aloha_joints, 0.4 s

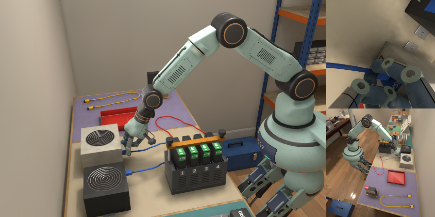R joints 2 39 88 4 18 -6, 646 -14 57, 44 1 -90, 90 1 44, 23, tips 0 28 103, 10 -11 143, -10 -12 143. Torso joints 239. Base. Camera 689 898 757, -18 -85 -49, -98 22 -2
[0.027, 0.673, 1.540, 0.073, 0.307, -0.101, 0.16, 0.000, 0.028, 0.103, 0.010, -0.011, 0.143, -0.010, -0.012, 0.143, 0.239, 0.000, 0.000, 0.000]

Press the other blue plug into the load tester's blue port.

[0.027, 0.692, 1.507, 0.081, 0.306, -0.108, 0.06, 0.000, 0.028, 0.103, -0.008, -0.002, 0.137, 0.008, -0.004, 0.138, 0.239, 0.000, 0.000, 0.000]
